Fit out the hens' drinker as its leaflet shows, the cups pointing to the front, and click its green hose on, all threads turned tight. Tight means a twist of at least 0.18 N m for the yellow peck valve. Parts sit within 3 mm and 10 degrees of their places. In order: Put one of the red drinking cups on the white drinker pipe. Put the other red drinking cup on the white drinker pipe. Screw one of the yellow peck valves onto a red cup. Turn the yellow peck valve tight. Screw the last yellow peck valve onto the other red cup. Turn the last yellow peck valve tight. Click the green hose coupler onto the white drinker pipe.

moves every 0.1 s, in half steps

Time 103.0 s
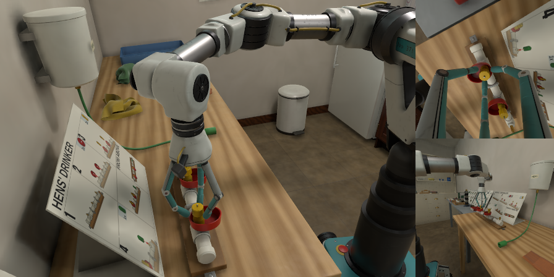C532 R492619371500600500417500556035t500476699i520512700m480512700e530541452

R503498500500348500500
R503498500500374500500t500505500i496497500m505497500
R501500499500418500500t500501499m502499499
Rt500506498i492496497m508496497e502498496
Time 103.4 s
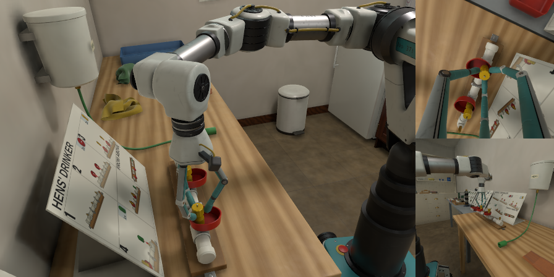C532 R492619371500600500401500488025t500480699i516509700m484509700e530542453

Rt500511496i486492494m514492494
Rt500509498i489493496m512494496
hold
R503496497500508500500t500511497i488492495m514494495
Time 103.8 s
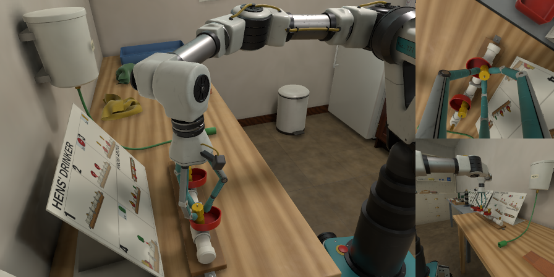C532 R492619371500600500402500481022t500482699i515509699m485508699e530541453

R503496497500544500500t500517494i480487491m522489491
R503496497500584500500t500518493i478486490m524488490
R503496497500616500500i477487490
R503496497500630500500t500519493i475486489m525485489
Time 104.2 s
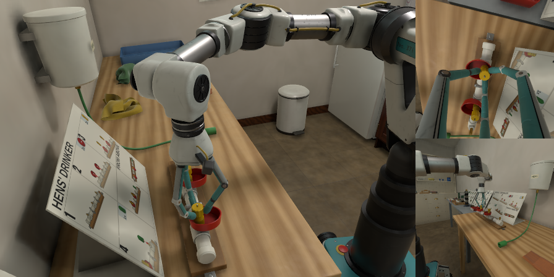C532 R492619371500600500402500517021t500483698i515508699m486509699e530541453

R501496499500636500500t500522492i471485487m528482487
R501496499500638500500t500524491i468483485m531480485
R501496499500638500500i468482484m532480484
R501496499500638500500
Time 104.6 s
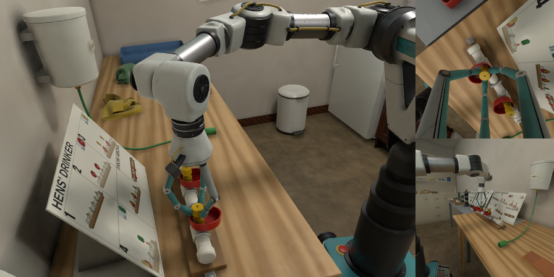C532 R492619371500600500441500581021t500483698i515508698m486509699e530540452

R501496499500638500500t500525491
R501496499501638501500
R501496499501638501500
R501496499501634501500e503490494
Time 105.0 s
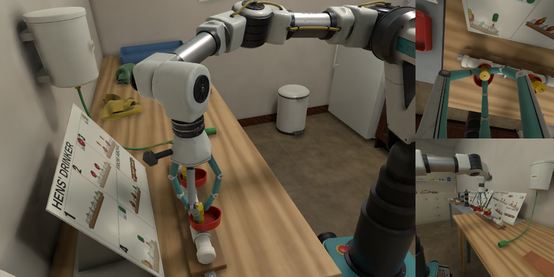C532 R492619371500600500514500599021t500483698i515508698m486509699e530539452

R501496499500616500500
R501496499500594500500t500524491i467483484m531479484
R501496499499578501500
R501496499499570501500
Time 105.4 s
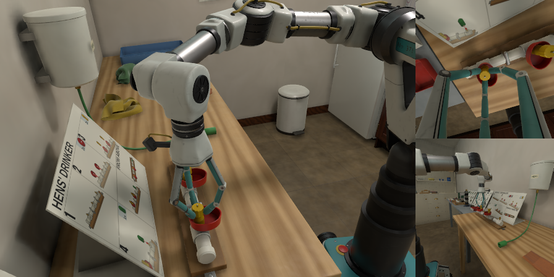C532 R492619371500600500566500575021t500483698i514508698m486509699e531537452

R501496499500568500500
R501496499500566500500
R501496499500566500500
R501496499501566501500
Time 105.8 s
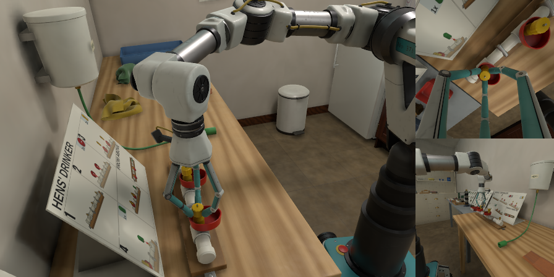C532 R492619371500600500589500545021t500483698i514508698m486509699e531537452

R501496499500566500500
R501496499500566500500
R501496499500566500500
R501496499501566501500
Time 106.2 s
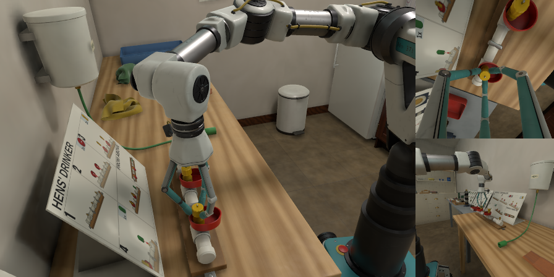C532 R492619371500600500600500510021t500483698i514508698m486509699e531536452

R501496499501566501500e505488493
R501496499500566500500
R501496499500566500500
R501496499500566500500
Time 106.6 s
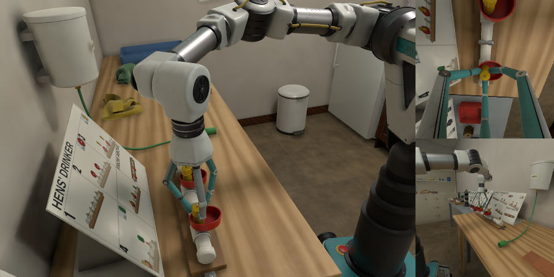C532 R492619371500600500596500473021t500483698i515508699m486509699e531534451

R501496499500566500500
R501496499501566501500i465485484m530477484
R503496500501566501500
R503496500500566500500i464487484m528475484
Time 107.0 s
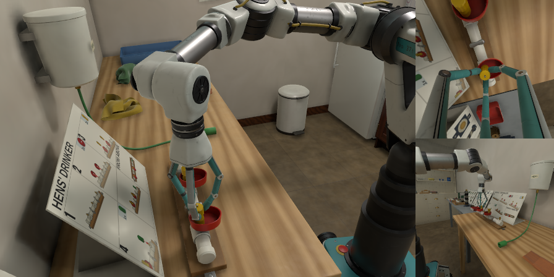C532 R492619371500600500580500440021t500483698i517506699m488511699e531533451

R503496500500568500500
R503496500500566500500i462490484m525473485
R503496500500554500500
R503496500500540500500i461493484m523470485
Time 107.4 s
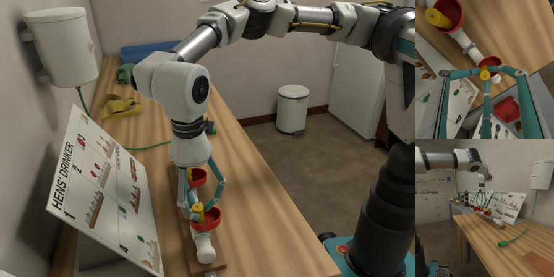C532 R492619371500600500554500416021t500483698i517504698m490513698e532532451

R501496499500530500500i461494483m522468484
R501496499500526500500i460495483m521466484
R501496499501524501500i460497484m521465484
R501496499501524501500t501524491i460498484m520464484
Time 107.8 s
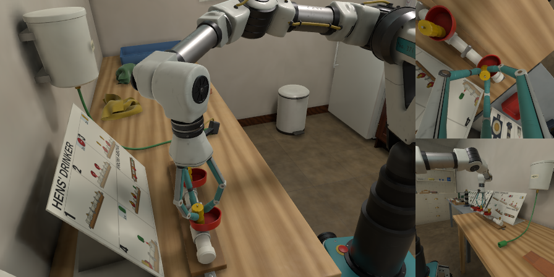C532 R492619371500600500541500409021t500484698i517503698m491513698e532532451

R501496499500524500500t501524491i459499484m520463483
R501498499500496500500t501524491m519462483
Rt501524491i459501484m519461483
hold
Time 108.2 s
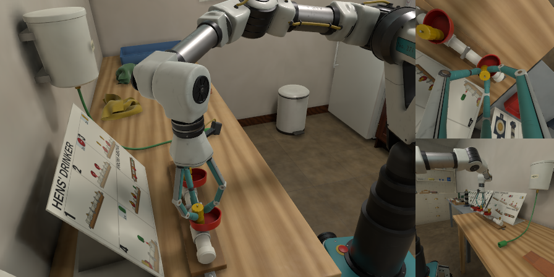C532 R492619371500600500539500408020t500483698i516504698m490513698e532532451

R501498499
Rt501524491i459502484m519460483
Rt501515495i476495492m516479491
R501498499500502500500t500503499i496500499m502496499
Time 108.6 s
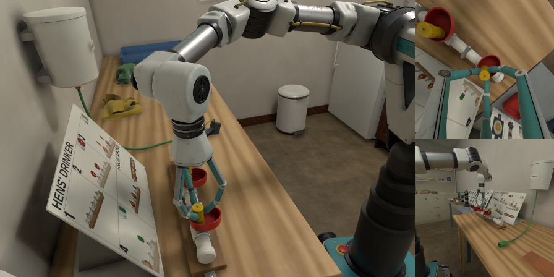C532 R492619371500600500540500409021t500483698i516504698m490513699e532532451

R501498499500504500500t500499500i501500500m499500500
Rt500499500i501501500m498500500
R501498499500506500500t500498500i501501500m498500500
Rt500498500i501502500m498500500
